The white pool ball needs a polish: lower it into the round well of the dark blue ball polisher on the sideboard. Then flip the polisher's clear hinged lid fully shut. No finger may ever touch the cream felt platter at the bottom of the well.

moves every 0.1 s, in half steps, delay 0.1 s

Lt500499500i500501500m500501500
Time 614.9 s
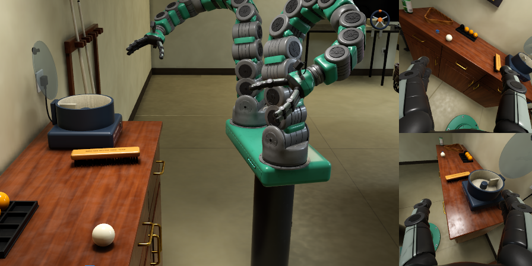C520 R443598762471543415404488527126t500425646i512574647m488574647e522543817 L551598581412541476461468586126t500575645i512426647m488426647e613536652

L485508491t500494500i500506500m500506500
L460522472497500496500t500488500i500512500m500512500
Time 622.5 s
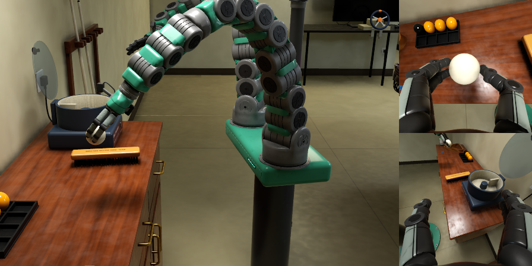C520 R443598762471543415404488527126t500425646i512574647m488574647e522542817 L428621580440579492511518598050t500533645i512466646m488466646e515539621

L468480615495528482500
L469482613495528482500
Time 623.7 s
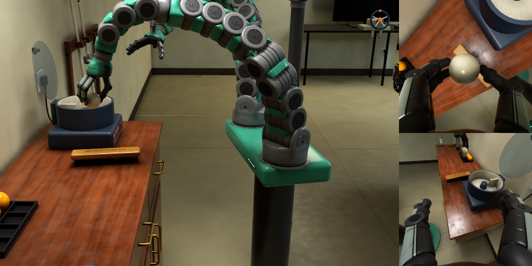C520 R443598762471543415404488527126t500425646i512574647m488574647e522542817 L410616650472596502564516575050t500533645i512466646m488466646e492545656

L470506607499520488500e438530519
L470508607499518488500e432536528
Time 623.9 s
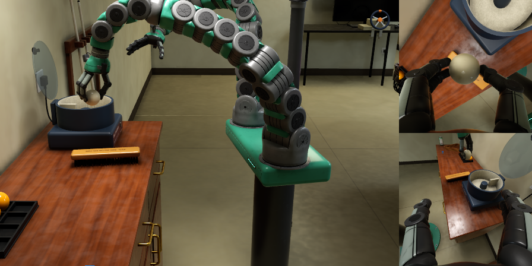C520 R443598762471543415404488527126t500425646i512574647m488574647e522542817 L407616661477597503570515570050t500533645i512466646m488466646e486549657

L472512602498516490500e435540540
L474512598497514492500e440542552
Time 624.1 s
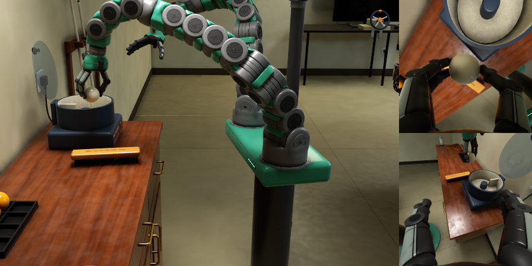C520 R443598762471543415404488527126t500425646i512574647m488574647e522543817 L404617672482598503575512565050t500533645i512466646m488466646e479552659

L475514590498510495500e450538558
L479514578e466528559
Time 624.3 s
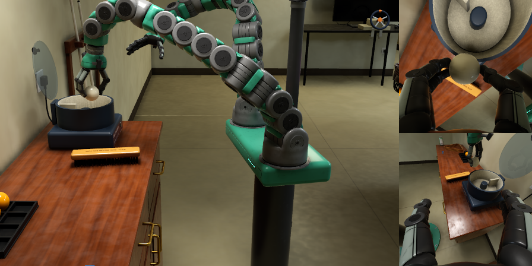C520 R443598762471543415404488527126t500425646i512574647m488574647e522543817 L402618682485599503579510561050t500533645i512466646m488466646e473557665

L485512555e482514547
L494506528500500500500e494504526
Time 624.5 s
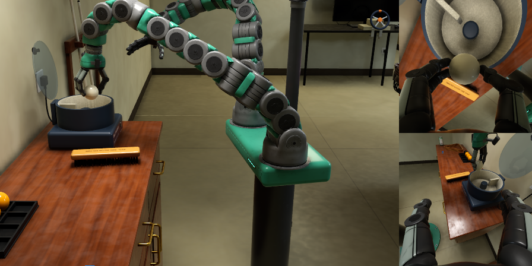C520 R443598762471543415404488527126t500425646i512574647m488574647e522543817 L400620690486599503580509559050t500533645i512466646m488466646e469560671

hold
hold
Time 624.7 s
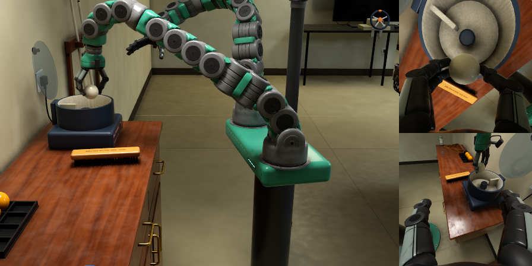C520 R443598762471543415404488527126t500425646i512574647m488574647e522543817 L399621694486599503580509559050t500533645i512466646m488466646e468561674

hold
hold
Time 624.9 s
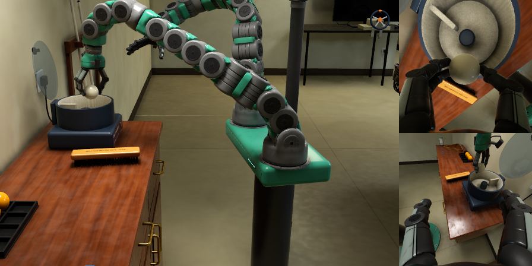C520 R443598762471543415404488527126t500425646i512574647m488574647e522543817 L399621694486599503580509559050t500533645i512466646m488466646e468561674

L498516499500500496500e493508506
L498534499499500493500e483520512
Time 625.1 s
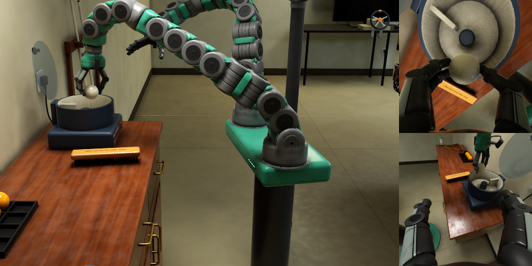C520 R443598762471543415404488527126t500425646i512574647m488574647e522543817 L399621694486599503580509559050t500533645i512466646m488466646e468561674

L497552501497500488500e475530519
L496558500497500488500e469542519
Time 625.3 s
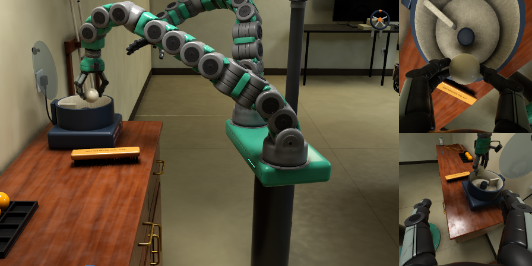C520 R443598762471543415404488527126t500425646i512574647m488574647e522543817 L399626694490599502580507559050t500533645i512466646m488466646e466563675

L496560503497500488500e466550515
L498556499496500489500e472546513
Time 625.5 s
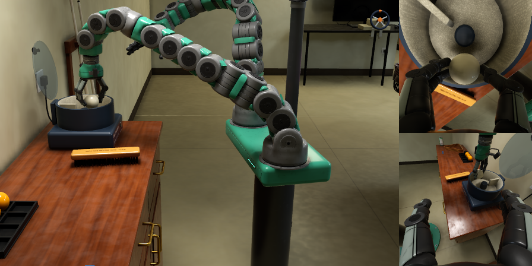C520 R443598762471543415404488527126t500425646i512574647m488574647e522543817 L398632694495600501580503559050t500533645i512466646m488466646e463567677

L500552500497500492500e484528515
L502540501e497508512
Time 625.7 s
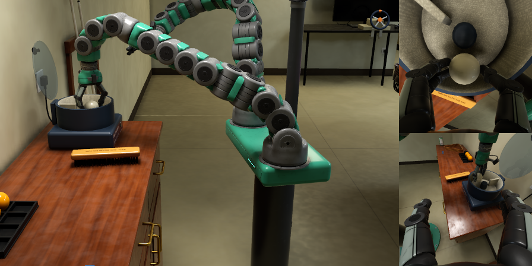C520 R443598762471543415404488527126t500425646i512574647m488574647e522543817 L398638694499600500581501559050t500533645i512466646m488466646e460572678

L502526501
L498516499
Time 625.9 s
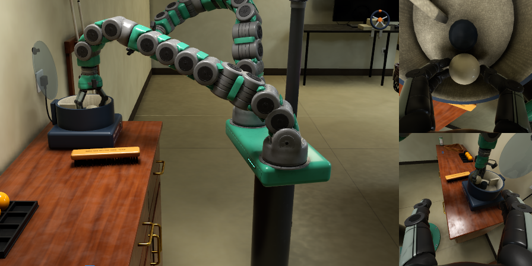C520 R443598762471543415404488527126t500425646i512574647m488574647e522543817 L398642694500600500581500559050t500533645i512466646m488466646e459573679

hold
L501504498
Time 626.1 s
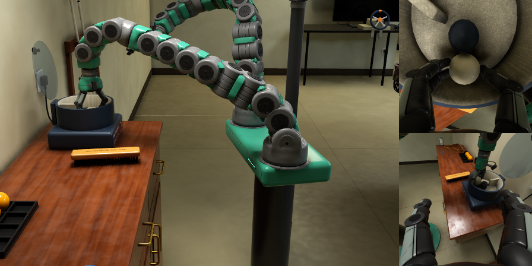C520 R443598762471543415404488527126t500425646i512574647m488574647e522543817 L398643694499600500580500559050t500533645i512466646m488466646e460573679

hold
hold
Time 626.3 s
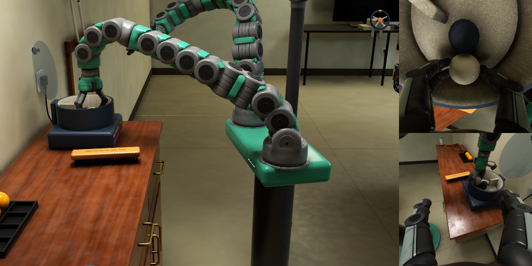C520 R443598762471543415404488527126t500425646i512574647m488574647e522543817 L398643694499600500580501559050t500533645i512466646m488466646e460573679

R472492494502502501500t500503500i500498500m500498500 Lt500487497i500510498m500511498
R442482488503504499500t500508500i500492500m500492500 Lt500496500i500504500m500504500
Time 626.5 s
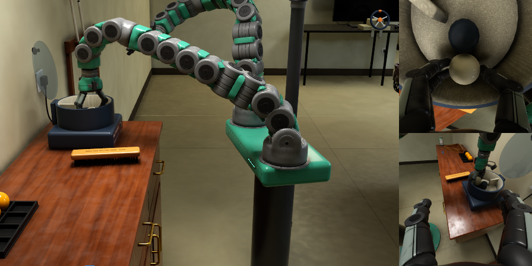C520 R443598762471543415404488527126t500425646i512574647m488574647e522543817 L398643694499600500580501559050t500533645i512466646m488466646e460573679

R417474483504504500500t500512500i500488500m500488500 Lt500501500i500499500m500499500
R407470483506506501500t500511500i500489500m500489500 Lt500501500i500499500m500499500
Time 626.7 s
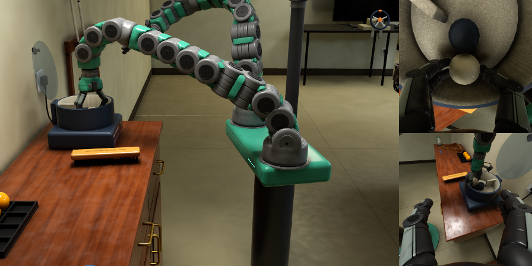C520 R436595760470544416405489528121t500430646i512568647m488568647e517542816 L398643694499600500580501559051t500534645i512466646m488466647e460573679

R399472479506508501500t500508499i500490499m500490499 Lt500501500i500498500m500498500
R397472478505510503500t500506500i500489500m500489500 L500498500t500502500i500498500m500498500
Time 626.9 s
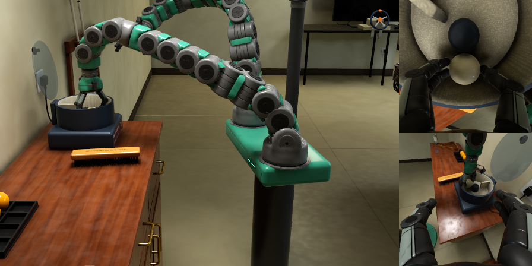C520 R426592759469547417405488529106t500438646i512561647m488561647e510540812 L398643694499600500580501559054t500535645i512465646m488464647e460573679

R399472475505510503500t500505500i500489500m500489500 L500476500i500498500m500498500
R398470477505512503500t500506500i500488500m500488500 L500450500501500503500
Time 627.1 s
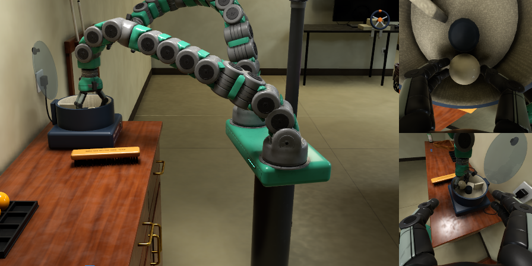C520 R416589757467548419406487531096t500441646i512555647m488555647e501539808 L398643694499600500580501559055t500536645i512464646m488463647e460573679

R399474475506512501500t500507500i500489500m500489500 L501430498504498511500t500502500i500499500
R402474474505512503500t500508500i500489500m500489500 L503420493509498519500m500501500
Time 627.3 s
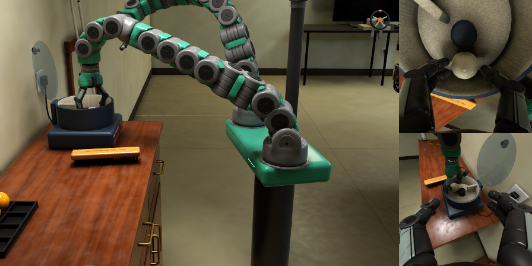C520 R405587754464550421407487534086t500445646i512548647m488548647e494539804 L398637694498600500580501559057t500537645i512463646m488463646e460571679

R406478474505510503500t500508500i500488500m500488500 L507426481513496524500
R413482474504510502500t500509500i500488500m500488500 L509436471518494524500m500501500
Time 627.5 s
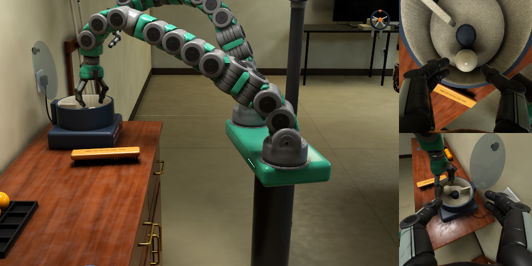C520 R396584752462552423408486536075t500449646i512542647m488542647e486539799 L399629693490599504580506560058t500538645i512463646m488463646e465564677

R413480474505510503500t500509500i500495500m500495500 L512442459520490523500
R406486469505510503500t500509500i500495500m500495500 L516440441525488523500
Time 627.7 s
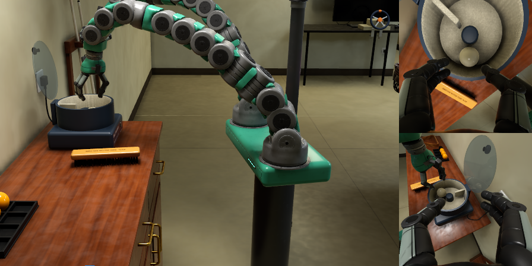C520 R387582749461553425409486538063t500454646i512535647m488535647e479540796 L399623690482598510577508563058t500538645i512463646m488463647e473554673

R399486466505510503500t500509500i500497500m500497500 L520440421527488524500
R398490459505510503500t500501500 L522448411529488523500
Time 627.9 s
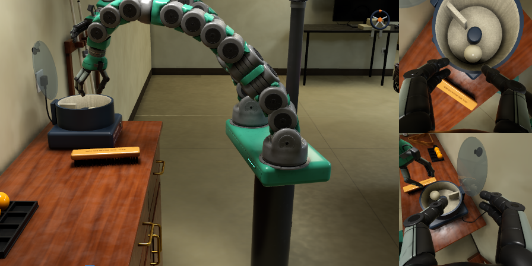C520 R377581746459555428410485540057t500459646i512533647m488533647e471542791 L401617683473595518574509567058t500538645i512463646m488463647e480547666

R403494452505510504500t500511498i500489498m500489498 L524458412527488522500
R411504449503510504500t500504500i500499500m500499500 L523468414526488519500
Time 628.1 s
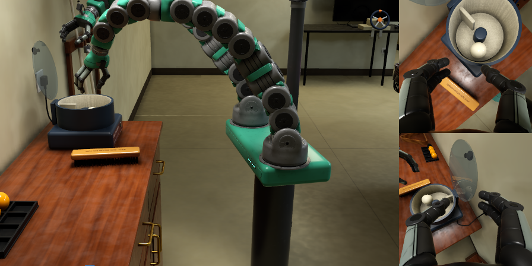C520 R367580742457557430410484541052t500462646i512532647m488532647e462547787 L403612674464590526570507571058t500538645i512463646m488463647e489541655

R421512447503508504500t500505500 L522470411526488519500
R438520449 L523480405526488519500
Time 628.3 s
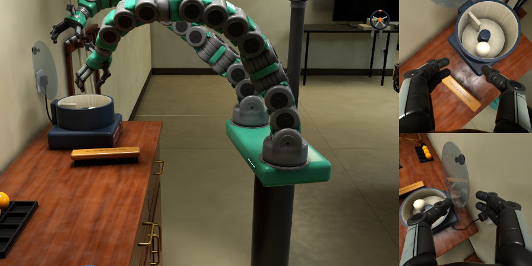C520 R359581737456558432412483543043t500467645i512527646m488527646e453552782 L405608665457584532566506575058t500538645i512463646m488463647e496538644

R458524454t500501500 L524480403526488519500
R480516473 L523490414520492514500
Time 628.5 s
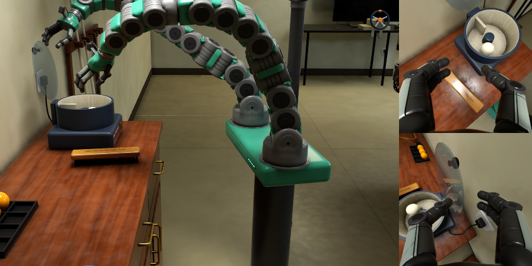C520 R353583732455559433412482544046t500467646i512530647m488530647e446559778 L407606656449577538563503578058t500538645i512463646m488463647e503538632

R493504490 L516492432513494510500
L510500465
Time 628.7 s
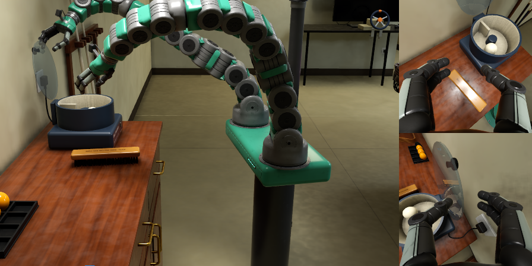C520 R351584730454558433412482544045t500468645i512531647m488530647e444561776 L409604647444572541560501580058t500538645i512463646m488463647e509539622

R498500499
L500502500500500500500
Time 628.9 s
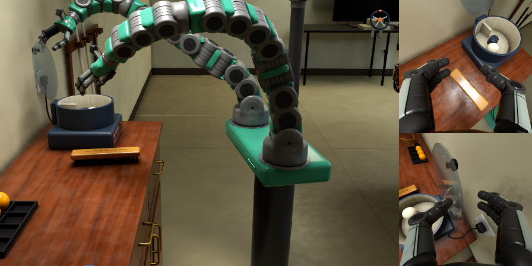C520 R351584730454558433412482545045t500468645i512531647m488531647e445561776 L410604644443571542560500580058t500538645i512463646m488463647e511540617

hold
hold
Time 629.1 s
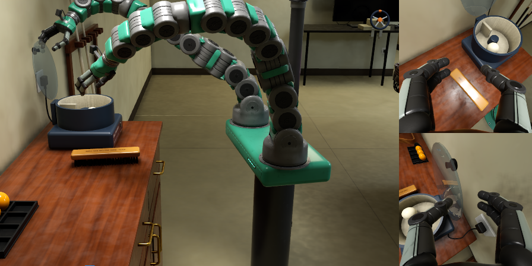C520 R351584730454558433412482545045t500468645i512531647m488531647e444561776 L410605644443570542559500580058t500538645i512463646m488463647e511541617

hold
L499500502
hold
L499502502
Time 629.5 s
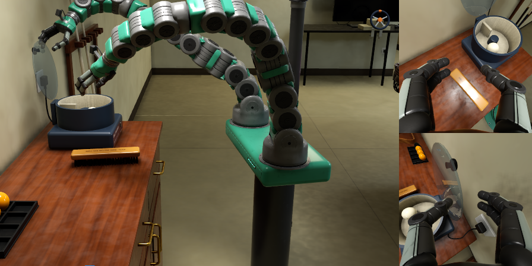C520 R351584730454558433412482545045t500468645i512531647m488531647e445561776 L410605644443571542559500580058t500538645i512463646m488463647e511541617

hold
hold
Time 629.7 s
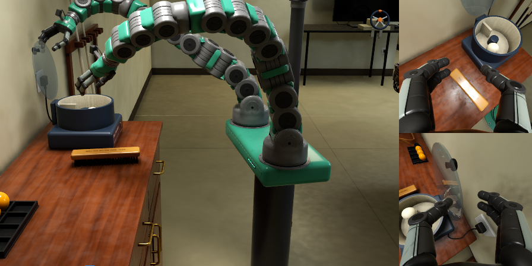C520 R351584730454558433412482545045t500468645i512531647m488531647e445561776 L410605644443571542559500580058t500538645i512463646m488463647e511541617

R501512485t500501500i500498500m500498500
R501524470t500504499i500497499m500497499
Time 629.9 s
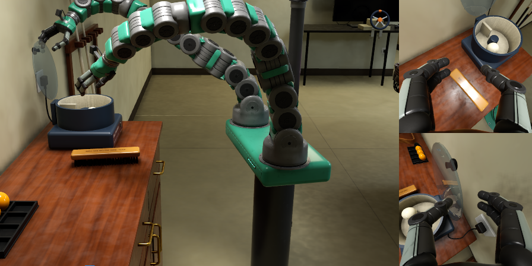C520 R351584730454558433412482545045t500468645i512531647m488531647e445561776 L410605645443571542559500580058t500538645i512463646m488463647e511541617

R508530460t500514496i500489497m500489497
R515522467501500503500t500504500i500495500m500495500
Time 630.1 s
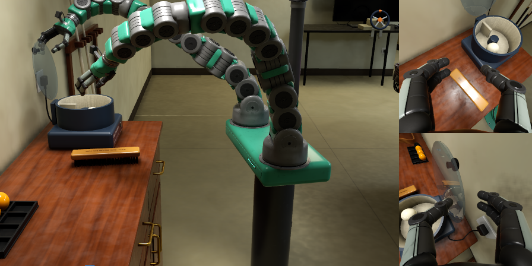C520 R351587727454558433412482545043t500469645i512529647m488529647e445560774 L410605644443571542559500580058t500538645i512463646m488463647e511541617

R529510480506494507500t500503501i500496501m500496501
R537498496511488514500t500502500i500498500m500498500
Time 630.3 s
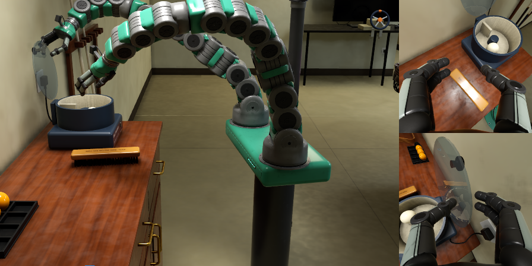C520 R352589723453557432412481544029t500477643i512523645m488523645e448557772 L410605644443571542559500580058t500538645i512463646m488463647e511541617

R548494505515482520500t500515496i500489497m500489497
R564496506518478524500t500503501i500499500m500496500
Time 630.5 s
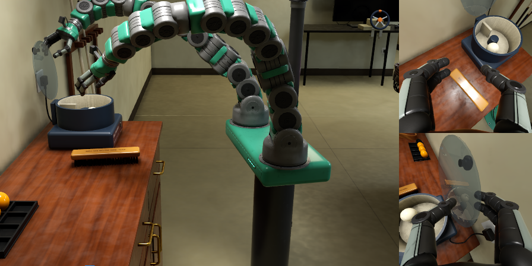C520 R356590722453557433412476541031t500475645i512524647m488524646e452553771 L410605645443571542560500580058t500538645i512463646m488463647e511541617

R572502507519478525500t500501502i500502501m500498501
R576504507520476527500t500499500i500499500m500500501
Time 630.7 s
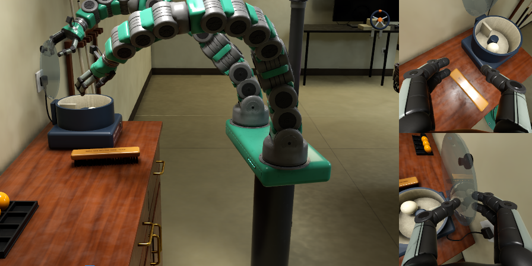C520 R362590723453557432412466532017t500484643i512518645m488518645e458548772 L410605644443571542560500580058t500538645i512463646m488463647e511541617

R577518505519476525500t500512495i500489497m500490497e568462505
R577526505519476525500t500515494i500485496m500487496e564470506
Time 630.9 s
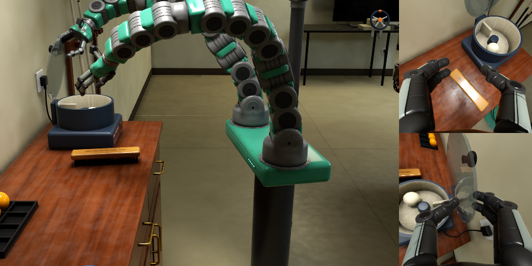C520 R370590723453557432414455523023t500481645i512522646m488519646e466544773 L410605644443571542560500580058t500538645i512463646m488463647e511541617

R577538505520476523500t500511496i500490497m500490497e560480513
R574544502519476525500t500490505i500506503m500507503e554490521
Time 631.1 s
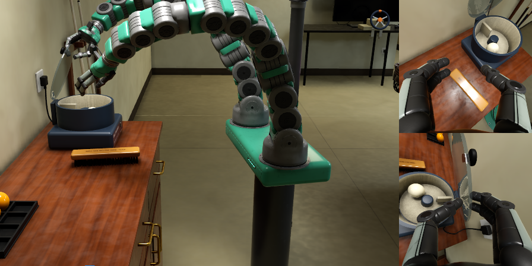C520 R378592724453556432417446513006t500489641i512513644m488512644e473540774 L410605644443571542560500580058t500538645i512463646m488463647e511541617

R570552502519476525500t500486506i500510504m500510504e548500525
R561560502519476525500t500484505i500511503m500511503e537510529 L500500500
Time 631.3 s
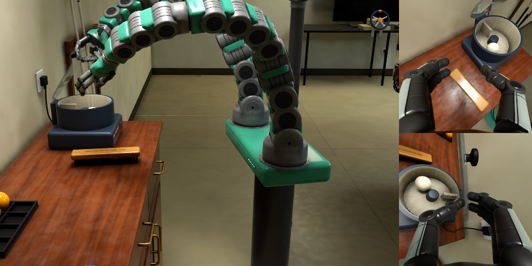C520 R386597724453556432422438503004t500490642i512511644m488511644e480539776 L410605644443571542560500580058t500538645i512463646m488463647e511541617

R554568499520476523500t500489503i500505501m500505501e527520528
R545570499522478524500t500493501
